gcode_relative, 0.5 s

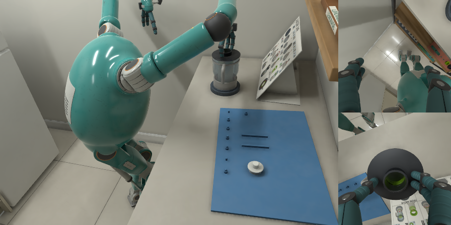R 531 -110 210, 0 0 -100, 82 57 0, 71, tips 0 -45 145, 12 43 146, -12 43 146. L 287 236 278, 0 0 -100, 0 -100 0, 126, tips 0 75 145, 12 -74 147, -12 -74 147. Base. Camera -142 -1112 767, 27 75 -60, 91 -40 -9

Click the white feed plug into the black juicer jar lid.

T1 G91 G1 X-22.3 Y-53.6 Z20.2 A0.0 B0.0 C0.0 S42.4
T1 M100 (thumb) 0.0 12.3 0.1
T1 M100 (index) 0.0 -10.7 -0.3
T1 M100 (middle) 0.0 -10.9 0.0
